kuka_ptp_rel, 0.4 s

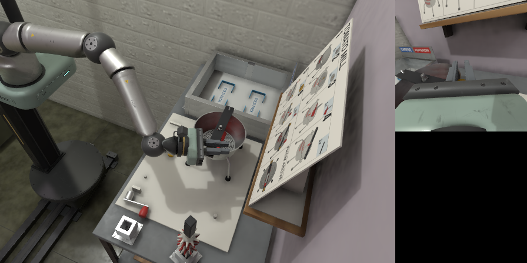R joints -10 78 -50 61 -24 -64 -116, 898 -48 191, 91 41 -6, 41 -91 -5, 16. Torso joints 582. Base. Camera 965 -589 918, -18 60 -78, 93 37 7

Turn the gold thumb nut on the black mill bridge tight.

PTP_REL {A1 -1.97, A2 -3.47, A3 -0.69, A4 11.03, A5 -0.28, A6 -6.69, A7 -2.03}
GRIP(15.9)
